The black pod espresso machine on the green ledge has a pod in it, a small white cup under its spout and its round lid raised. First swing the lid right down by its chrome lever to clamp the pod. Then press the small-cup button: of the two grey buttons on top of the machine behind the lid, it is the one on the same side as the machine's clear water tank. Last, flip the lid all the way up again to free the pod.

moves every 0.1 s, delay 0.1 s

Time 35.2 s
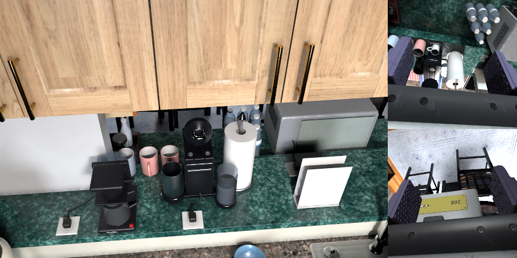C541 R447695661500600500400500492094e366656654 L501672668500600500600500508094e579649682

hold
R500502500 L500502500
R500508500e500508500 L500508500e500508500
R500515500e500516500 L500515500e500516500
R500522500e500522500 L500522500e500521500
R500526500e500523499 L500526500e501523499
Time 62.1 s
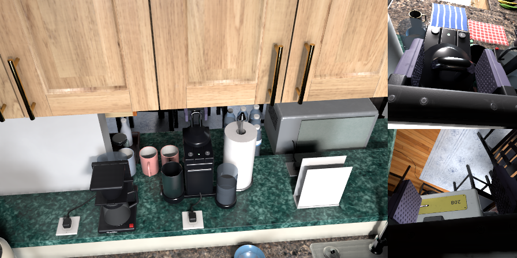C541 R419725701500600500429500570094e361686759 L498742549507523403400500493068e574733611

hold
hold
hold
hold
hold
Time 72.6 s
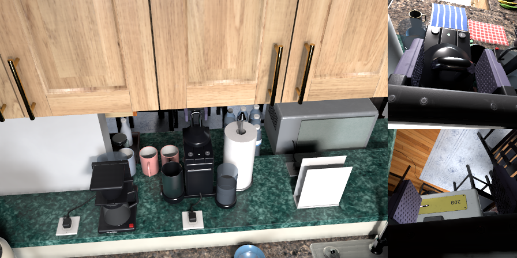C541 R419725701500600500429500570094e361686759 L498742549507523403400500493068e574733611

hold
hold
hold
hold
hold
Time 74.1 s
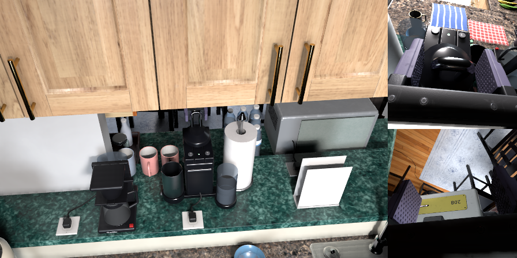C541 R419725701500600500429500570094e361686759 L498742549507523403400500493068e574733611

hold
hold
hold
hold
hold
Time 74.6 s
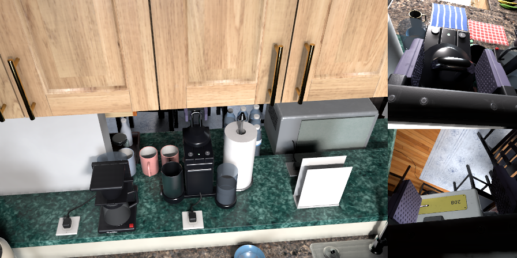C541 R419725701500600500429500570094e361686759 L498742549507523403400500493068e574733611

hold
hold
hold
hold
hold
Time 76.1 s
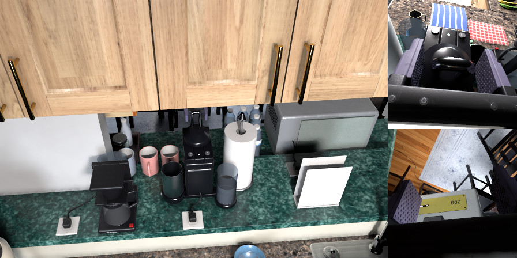C541 R419725701500600500429500570094e361686759 L498742549507523403400500493068e574733611

hold
hold
hold
hold
hold
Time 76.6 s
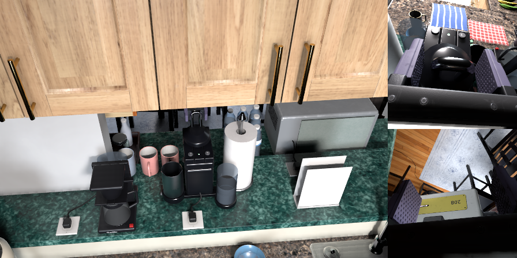C541 R419725701500600500429500570094e361686759 L498742549507523403400500493068e574733611

hold
hold
hold
hold
hold
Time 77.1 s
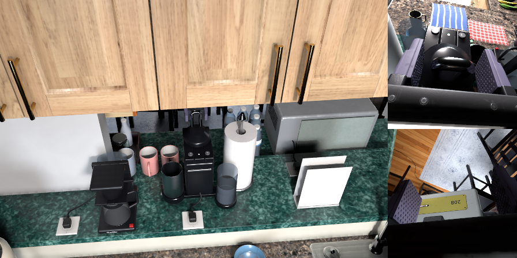C541 R419725701500600500429500570094e361686759 L498742549507523403400500493068e574733611

hold
hold
hold
hold
hold
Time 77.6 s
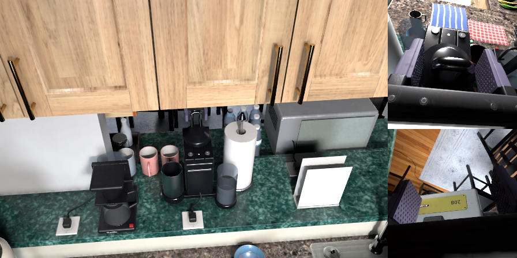C541 R419725701500600500429500570094e361686759 L498742549507523403400500493068e574733611

hold
hold
hold
hold
hold
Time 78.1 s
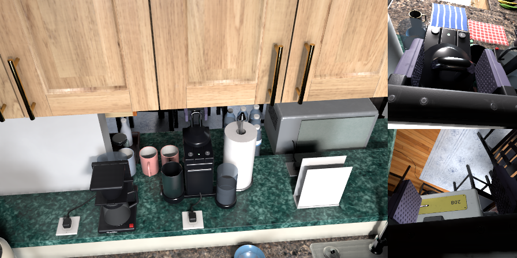C541 R419725701500600500429500570094e361686759 L498742549507523403400500493068e574733611

hold
hold
hold
hold
L500500500500500500478
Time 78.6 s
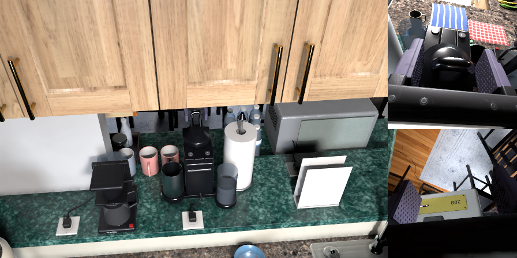C541 R419725701500600500429500570094e361686759 L498742549507523403400500493068e574733611

hold
hold
hold
hold
hold
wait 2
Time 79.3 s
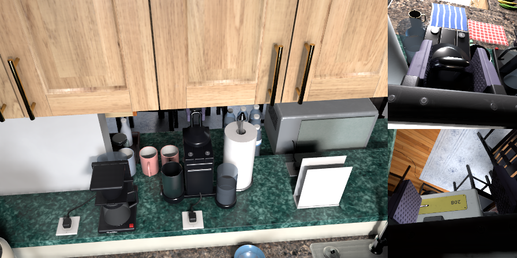C541 R419725701500600500429500570094e361686759 L497742549507523403400500493050e574733611

L501499499
L501495496503500500500
L501490492506500501500
L502485486508500501500
L502482482510500501500e495488498
L503482478512499501500
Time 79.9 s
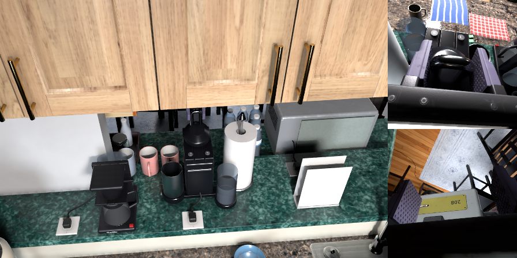C541 R419725702500600500429500570094e361686759 L498737544506534406400500493050e573730611

L503482473513499501500
L504485469515500501500
L504488466516500502500
L504492465516500502500
L504496464516499501500
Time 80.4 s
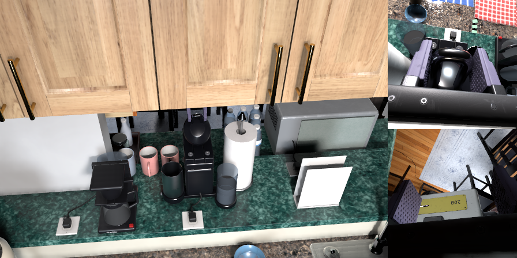C541 R419725701500600500429500570094e361686759 L499730528505560420400500493050e564723607

L504500465515499501500
L504504467514499501500
L503506470512500501500
L503508474511500500500
L503508480508499500500
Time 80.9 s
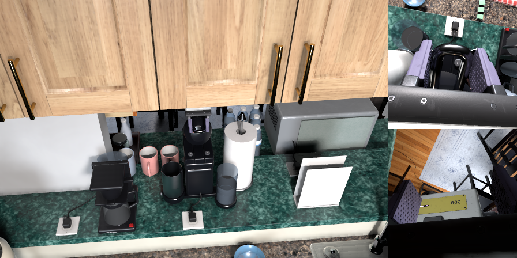C541 R419725702500600500429500570094e361686759 L500732512504578438400500493050e548718601

L502506485506499500518
L502504491
L501502495501500500500
L501502496
L499500499
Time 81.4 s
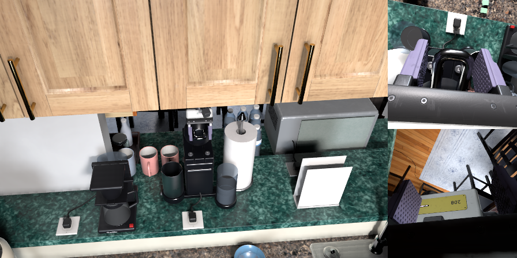C541 R419725701500600500429500570094e361686759 L501734507504582443400499493064e542717600

hold
hold
hold
hold
L500494502497500499507
L500487503494500499526
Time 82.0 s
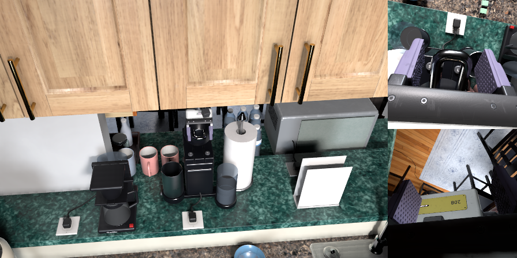C541 R419725701500600500429500570094e361686759 L501733507504581442400500493068e543717600

L499478507489500499500
L499472512485500499500
L498474520483500499500
L498481527483500499500
L497487532483500498500
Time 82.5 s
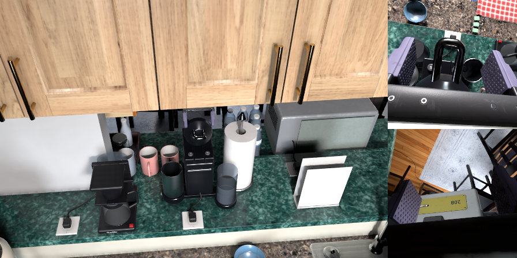C541 R419725701500600500429500570094e361686759 L500721516505563423400500493094e555718604

L497491536483500498500e529509511
L496495542483500498500e528509512
L496498547484500499500
L496500549486500499500
L496501549487499499500
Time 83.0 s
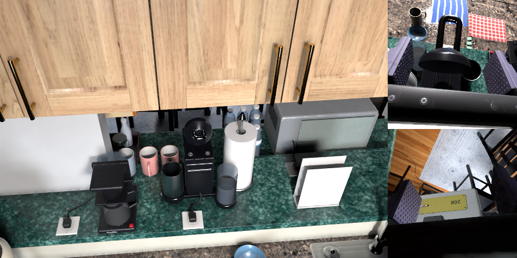C541 R419725702500600500429500570094e361686759 L499718536506539408400500493094e567722608

L496502546488499499500
L496503541489500499500
L497502529492500499500
L499501518496500499500
L500501508498500499500
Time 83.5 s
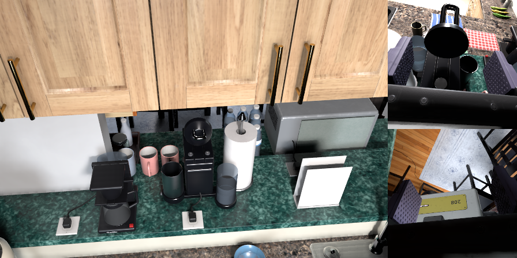C541 R419725701500600500429500570094e362686759 L497718558507520402400499493094e573727611

hold
hold
hold
hold
hold
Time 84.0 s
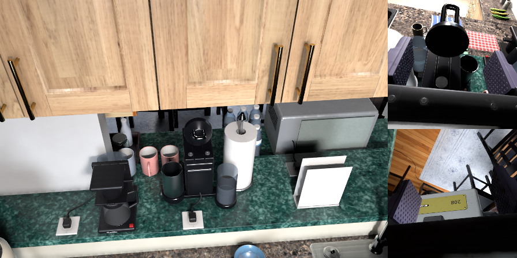C541 R419725701500600500429500570094e362686759 L497718558507519402400500493094e574727611

hold
hold
hold
hold
hold
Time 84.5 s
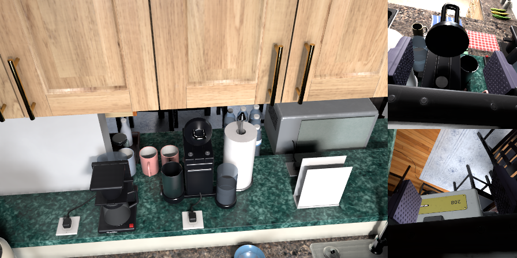C541 R419725701500600500429500570094e362686759 L497718558507519402400500493094e574727611

done
